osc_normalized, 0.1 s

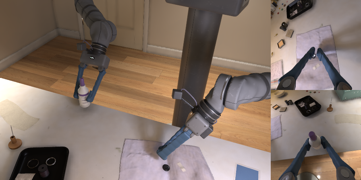R 596 -200 63, 70 15 -70, 21 -98 0, 35. L 643 152 43, 46 -43 -77, -89 -21 -42, 8. Camera 1079 330 607, -68 -43 -59, -55 84 1

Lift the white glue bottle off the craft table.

[0.002, -0.001, 0.032, 0.000, 0.000, 0.000, 0.57, -0.012, -0.084, 0.087, 0.008, 0.050, 0.034, 0.32]
